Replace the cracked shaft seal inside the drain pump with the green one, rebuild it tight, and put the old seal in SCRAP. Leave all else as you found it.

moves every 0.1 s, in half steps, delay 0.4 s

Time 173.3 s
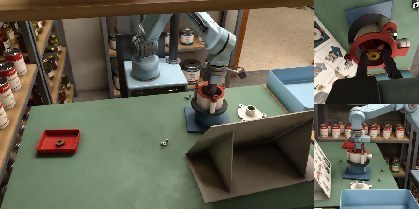C538 R551649455500600499472501596031e510582525

R505500514500390500500
R503500514500392502500
R501500514500392502500e476500493
R499500514500392500500
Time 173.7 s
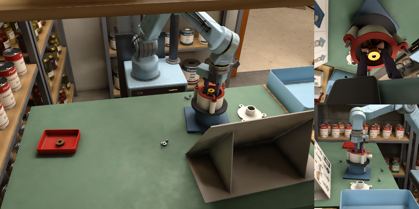C538 R553649458501600500410501544031e507582524

R493500512502392500500
R493500512502392502500
R491500510500394502500
R488500507500396500500
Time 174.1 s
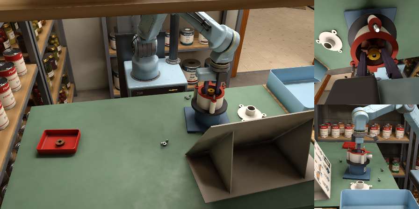C538 R553649461501600500411500455031e502581523

R486500505500396500500
R486502503500396500500e471504487
R486500501502396500500e471508485
R486500497502398500500e475510485
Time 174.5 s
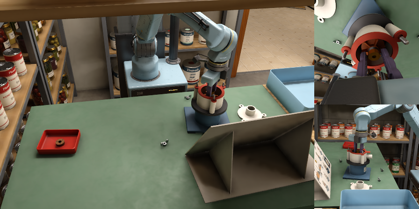C538 R551648463500600500462500408031e497581522

R490502495500398500500e477510485
R492500492500400500500
R493500488500400502500
R495500488500412502469
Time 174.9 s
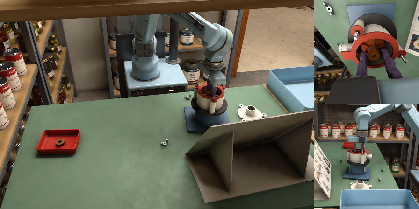C538 R548648463500600500538500407031e491582520

R500500492502452500500
R502500498502486500500
R504502500500498500500
R502502500
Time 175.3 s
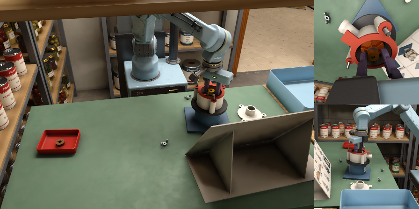C538 R546648460500600499592500460029e488585516

hold
hold
R504502504500542500500
R506502508500584500500
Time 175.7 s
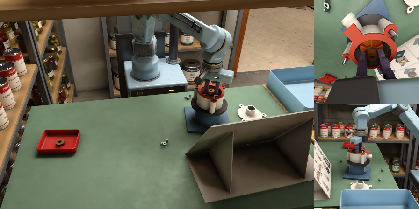C538 R546648460500600500593500462024e488585516

R508502508498600500500e513490511
R510502505498600500500
R510502503498602498500
R512502503498604498500
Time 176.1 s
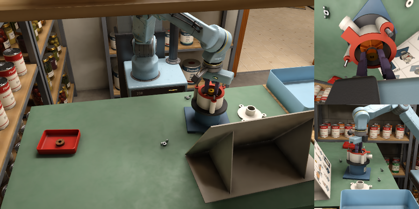C538 R547648461500600500577500436023e489584517

R512502501498606498500
R512500499498604500500
R510500497498604500500
R510500496498606500500
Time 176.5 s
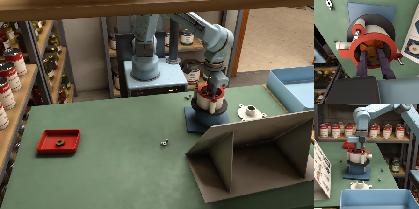C538 R549648462500600500510500401023e493582520

R508500494498604500500
R508500492498606500500
R506500492498608500500e518502503
R503500490498610500500
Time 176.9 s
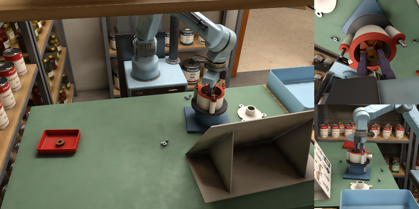C538 R551649461500600500437500423023e499581522

R499500490498610500500
R497500490498610500500
R496500490500610500500
R494500492500610500500
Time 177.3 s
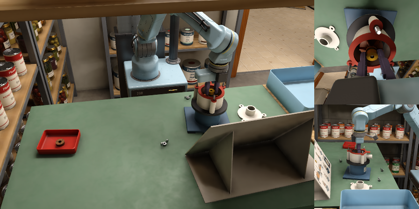C538 R552649459500600500400500504023e503582523

R492500494498610500500
R492500494498610498500
R490500497500610498500
R490500499498610498500e508496510
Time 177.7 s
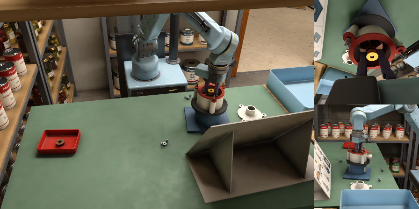C538 R551649457500600500428500569023e508582525

R490500503498610500500
R490500504498610498500
R490500506498610498500
R492498506498600500500
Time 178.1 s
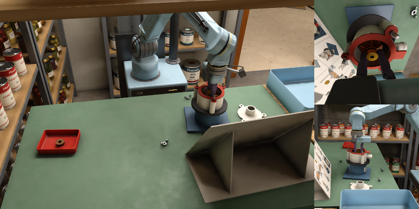C538 R549649456500600500502500600023e511581527

R496498504500560500500
R498498502500518500510
R496498498500502500507
R496500496500490500500
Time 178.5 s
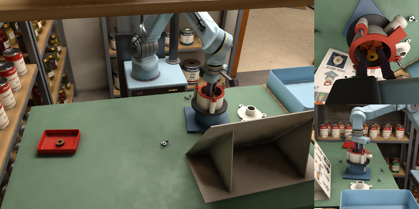C538 R547649457500600500577500563023e514580530

R502502492500450500500
R510502492500410500500
R512500491500392502500
R514500495500390502500
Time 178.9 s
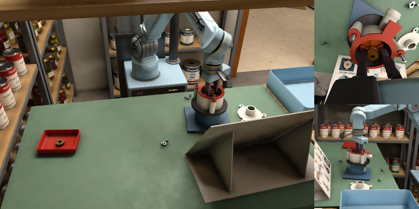C538 R547649457500600500577500563031e514580530

R514500499500392500500
R514500501502390500500e481506483
R514500503502390502500e481506483
R512502505500392502500
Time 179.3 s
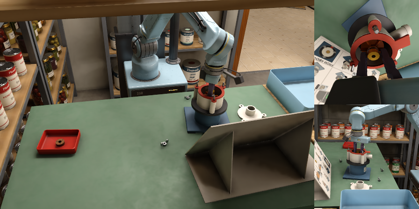C538 R549649455500600499514501599031e512581527

R511500511500390500500
R509500512500390500500
R507500512500392502500
R505500514500392502500
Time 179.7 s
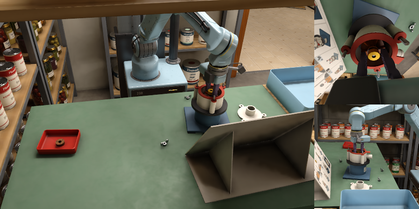C538 R552649457500600500428500570031e508582524

R501500516502392500500
R497500514502392500500
R495500512500390500500e472498493
R491500512500394502500e470500494
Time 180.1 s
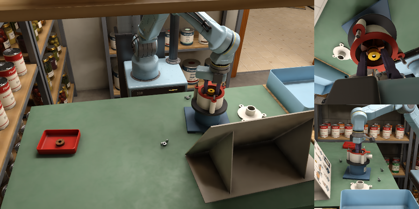C538 R553649459500600499400500494031e505582523

R489502511500394502500
R488502507500394500500
R488500505502396500500
R486500503502396500500
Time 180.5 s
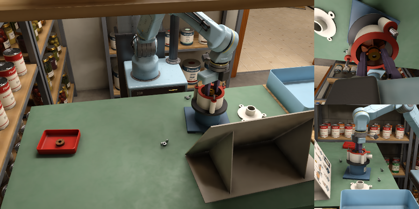C538 R552649462500600500428500430031e499581522

R486500501500396500500
R486500497500398500500
R488500495500400502500
R490502491500402502500e477514481
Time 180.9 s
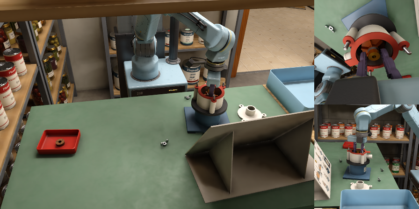C538 R549649463500600500500500400031e494582521

R494500490502400500500
R495500488502412500469
R502500494500450500500
R504500498
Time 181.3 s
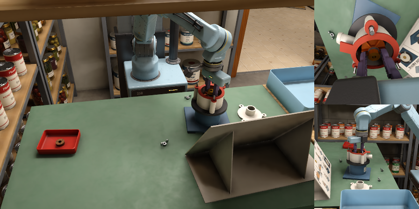C538 R547649462500600499570500428031e489583518

hold
hold
hold
R502502504500544500500e517488515
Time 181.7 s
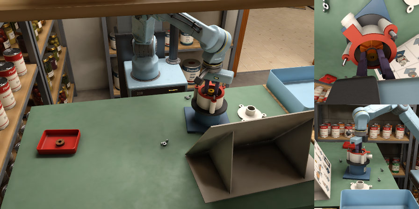C538 R547649460500600499593500462023e487585516

R504500508500586500500
R506500508500602500500
R506500506500604500500
R508500504498604498500
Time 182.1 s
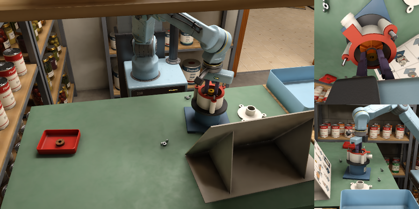C538 R547649461500600500582500442022e489584517

R508500504498602498500
R508500502498604500500
R508500500498604500500
R508500498498606500500
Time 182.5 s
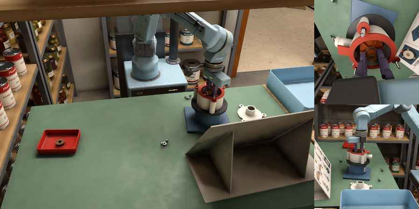C538 R549649462500600500518500402022e494582521

R506500496498606500500
R506500494498608500500
R504500492498610500500
R502500492498608500500
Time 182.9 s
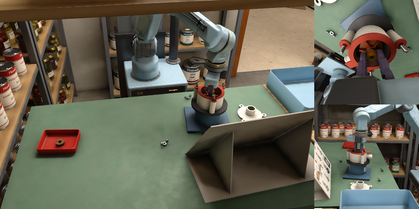C538 R551649461500600500451500413022e499581523

R500500492498610500500
R498500492500610500500e514502503
R496500492500610500500
R494500492500608500500
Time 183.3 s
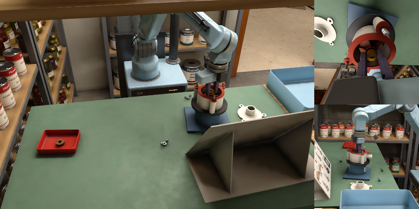C538 R552649460500600500403500476022e505581525

R492500492498608500500
R490498495498610500500
R490498497498608500500
R490498499498602500500
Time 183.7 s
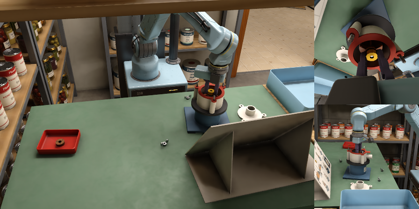C538 R551649457500600500422500563022e508581525

R490498501498588500500
R490498501498582500500
R490498503498582500500
R492498502498560500500
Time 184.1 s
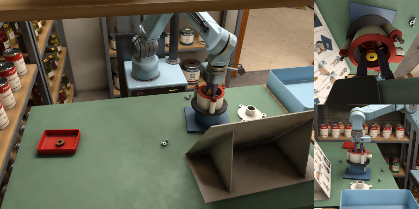C538 R550649456500600500481500598022e512581527

R496498502498528500500
hold
hold
R498498502500502500510
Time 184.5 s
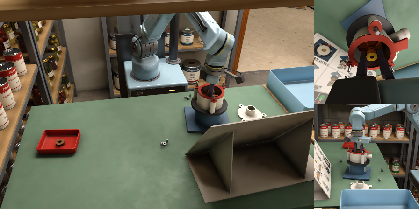C538 R548649457500600500535500594022e515581529

R498498502500502500509
hold
hold
hold
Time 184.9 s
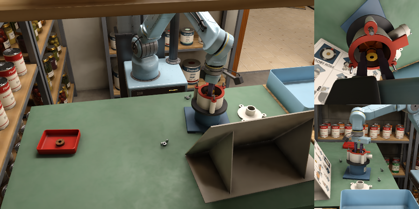C538 R548649457500600500538500593022e515581530

hold
R500484498
R500466496
R508458496500498500500
R524460501500496500521
